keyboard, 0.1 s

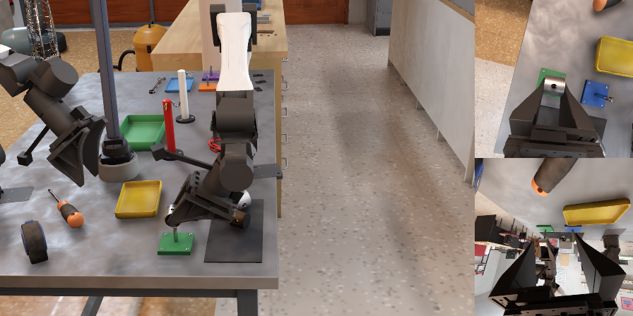R -330 515 982, 63 74 -24, 11 22 97, 75. L -143 553 885, -52 85 -2, -2 1 100, 31. Camera 1475, -2 44 90, 100 4 0

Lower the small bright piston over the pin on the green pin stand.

L> x10
